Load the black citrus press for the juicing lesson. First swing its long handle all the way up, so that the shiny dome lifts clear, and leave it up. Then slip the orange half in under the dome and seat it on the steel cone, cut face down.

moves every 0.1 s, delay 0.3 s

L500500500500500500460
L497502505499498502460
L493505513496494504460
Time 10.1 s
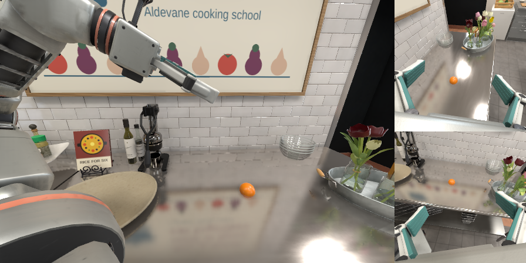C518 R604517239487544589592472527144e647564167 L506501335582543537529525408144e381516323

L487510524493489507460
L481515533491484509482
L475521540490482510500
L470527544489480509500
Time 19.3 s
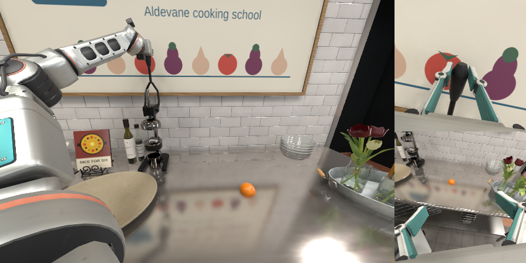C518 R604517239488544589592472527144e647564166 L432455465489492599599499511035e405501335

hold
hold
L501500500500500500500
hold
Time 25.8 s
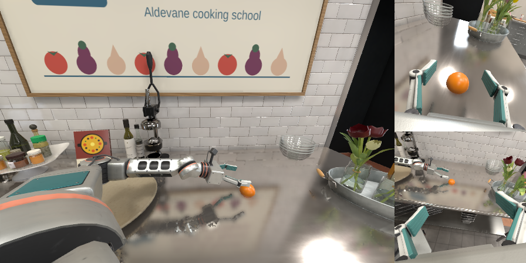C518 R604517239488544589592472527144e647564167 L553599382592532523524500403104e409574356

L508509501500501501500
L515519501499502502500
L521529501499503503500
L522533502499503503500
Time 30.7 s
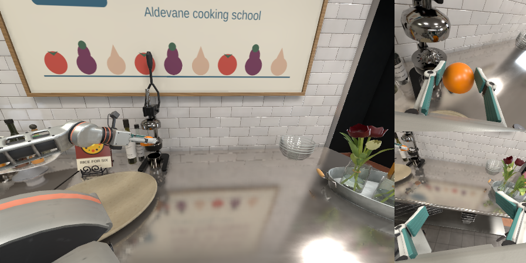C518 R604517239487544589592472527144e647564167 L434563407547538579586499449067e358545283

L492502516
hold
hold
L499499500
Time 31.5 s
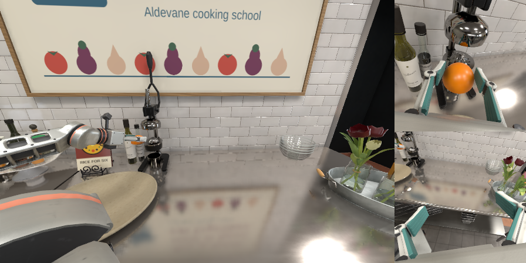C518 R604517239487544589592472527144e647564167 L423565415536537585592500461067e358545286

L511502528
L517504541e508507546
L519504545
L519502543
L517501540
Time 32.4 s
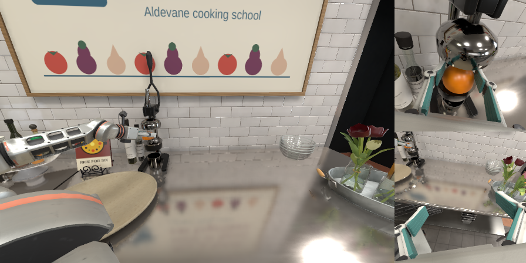C518 R604517239488544589592472527144e647564166 L431566436537538585592500461067e364547309

L502503504
L501504502
hold
hold
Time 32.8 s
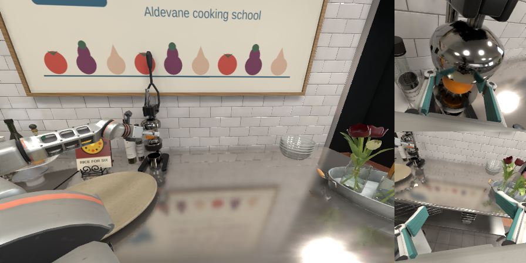C518 R604517239488544589592472527144e647564166 L433567440536537585592500461067e365548313

hold
L499501500500500500536
hold
hold
L500500500
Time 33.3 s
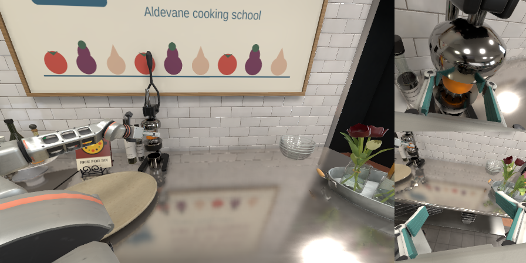C518 R604517239487544589592472527144e647564166 L433567440536537585592500461067e365548313

hold
hold
L498500494
L492500482
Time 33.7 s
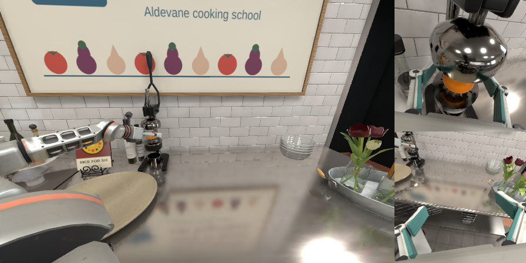C518 R604517239487544589592472527144e647564166 L433568440536537585592500461103e365548313

L485499466
L479496451e483496449
L475494441e483495437
L473492437e486493430
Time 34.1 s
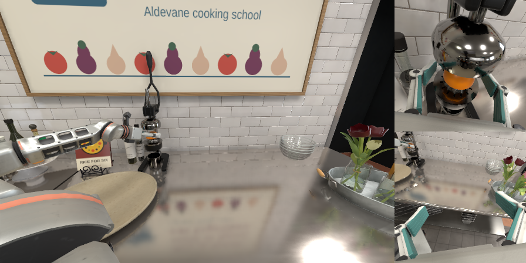C518 R604517239487544589592472527144e647564166 L431568435536537585592500461103e363547307

L475490440e491491432
L479489448e495492439
L486491463
L492495479
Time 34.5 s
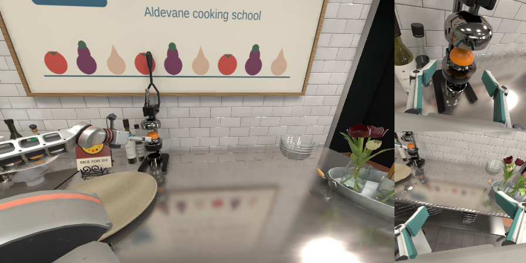C518 R604517239487544589592472527144e647564167 L422565416536537586592500461103e358545285

hold
hold
hold
hold
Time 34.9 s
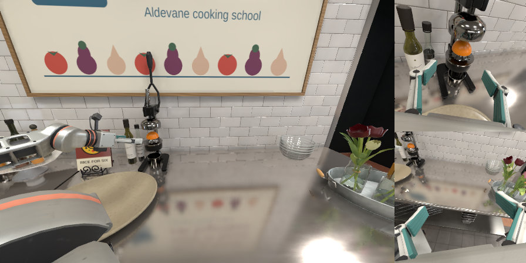C518 R604517239487544589592472527144e647564167 L418563406536537586592500461103e358544275

hold
hold
hold
hold
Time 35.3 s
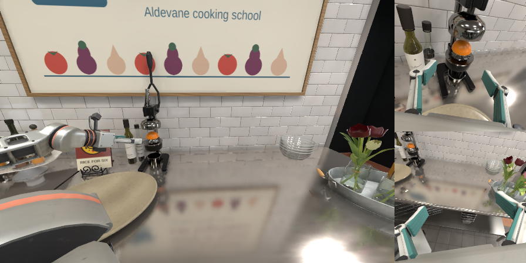C518 R604517239487544589592472527144e647564167 L418563406536537585592500461103e358544274

hold
hold
hold
hold
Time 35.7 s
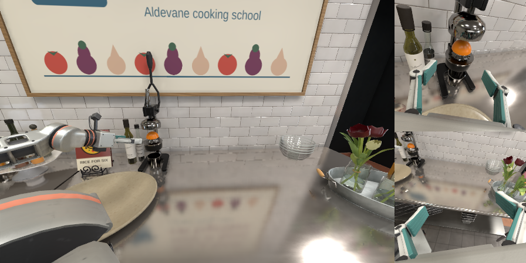C518 R604517239487544589592472527144e647564167 L418563406536537585592500461103e358544274

done
